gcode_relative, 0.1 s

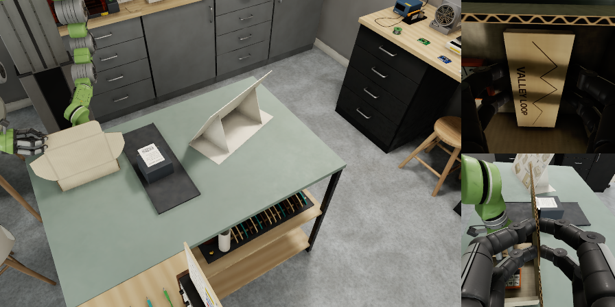R 625 -93 1132, 13 92 -37, 99 -10 12, 0, tips 19 -7 143, 18 6 143, -18 6 143, -18 -6 143. L 568 44 881, 17 -1 -98, 3 100 -1, 68, tips 19 42 146, 18 -42 146, -18 -42 146, -18 42 146. Base. Camera 1736 39 2075, -57 34 -75, 50 86 1

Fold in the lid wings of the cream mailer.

T1 G91 G1 X-1.6 Y-0.2 Z-0.9 A0.0 B-3.4 C0.3 S0.0
T2 G91 G1 X0.0 Y0.0 Z0.0 A0.0 B0.0 C0.0 S72.0
